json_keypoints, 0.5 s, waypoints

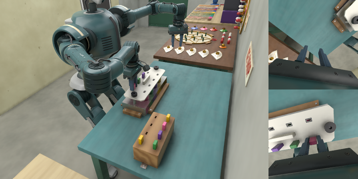R 280 -96 112, -1 1 -100, -1 -100 -1, 27. L 384 331 194, 0 1 -100, -88 -47 0, 38. Base. Camera 645 -785 627, -38 73 -57, 90 43 -5
{"right": {"points": [280.9, -96.7, 231.7, 280.2, -72.3, 111.9, 279.9, -119.0, 111.5]}, "left": {"points": [384.1, 329.5, 314.2, 358.3, 316.8, 194.1, 409.7, 344.3, 194.3]}, "base": [0.0, 0.0, 0.000]}

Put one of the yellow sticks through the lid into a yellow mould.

{"right": {"points": [281.0, -96.7, 240.2, 280.3, -67.5, 120.4, 279.9, -123.9, 119.9]}, "left": {"points": [384.0, 329.4, 314.3, 358.3, 316.7, 194.2, 409.7, 344.3, 194.4]}}
